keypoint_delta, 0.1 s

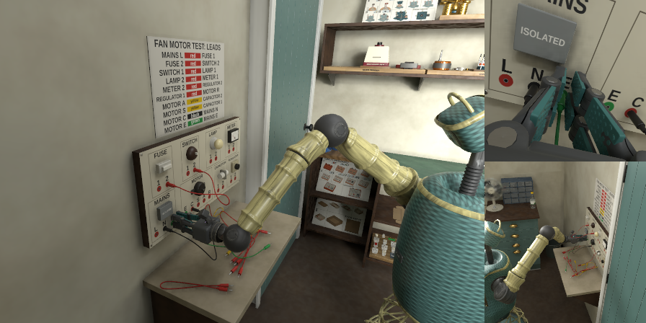R -210 539 867, -88 3 47, 47 0 88, 11. Base. Camera 1500, 1 34 94, 100 -2 0

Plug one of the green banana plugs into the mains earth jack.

R489502506506497509496497490 B500500500
